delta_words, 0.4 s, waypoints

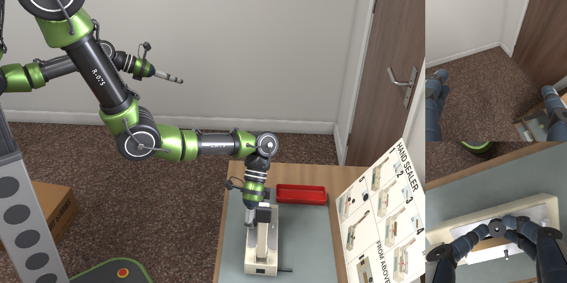R 84 923 852, 0 100 0, 32 0 95, 19, tips 0 -19 145, 12 16 146, -12 18 146. L -197 709 1350, 52 57 63, 77 0 -63, 126, tips 0 75 145, 12 -74 147, -12 -74 147. Base. Camera 1010, -2 60 80, 100 3 0

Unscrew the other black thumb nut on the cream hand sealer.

R right 1 up 1 ccw 63 close 16t500510497i500493498m500493498 L right 0 tipaway 0i500500500 B500500500
